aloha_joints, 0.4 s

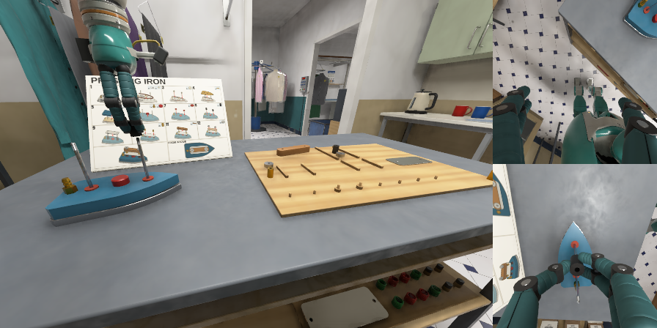R joints 128 -16 123 82 79 89 -8, 538 -191 159, -3 1 -100, -87 49 3, 9, tips 0 -13 145, 12 13 146, -12 13 146. L joints 102 64 -44 119 -62 112 -4, 338 155 308, 0 0 -100, 0 -100 0, 126, tips 0 75 145, 12 -74 147, -12 -74 147. Torso joints 466. Base. Head -52 23. Camera 165 -73 211, 57 -72 -39, -78 -62 0
[1.774, 1.111, -0.774, 2.081, -1.088, 1.947, -0.063, 1.00, 0.000, 0.075, 0.145, 0.012, -0.074, 0.147, -0.012, -0.074, 0.147, 2.235, -0.284, 2.145, 1.430, 1.371, 1.547, -0.139, 0.07, 0.000, -0.013, 0.145, 0.012, 0.013, 0.146, -0.012, 0.013, 0.146, 0.466, 0.000, 0.000, 0.000, -0.901, 0.401]

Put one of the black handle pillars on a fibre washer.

[1.774, 1.111, -0.774, 2.081, -1.088, 1.947, -0.063, 1.00, 0.000, 0.075, 0.145, 0.012, -0.074, 0.147, -0.012, -0.074, 0.147, 2.221, -0.290, 2.150, 1.435, 1.381, 1.532, -0.142, 0.00, 0.000, -0.004, 0.141, 0.012, 0.005, 0.143, -0.012, 0.005, 0.144, 0.466, 0.000, 0.000, 0.000, -0.899, 0.400]
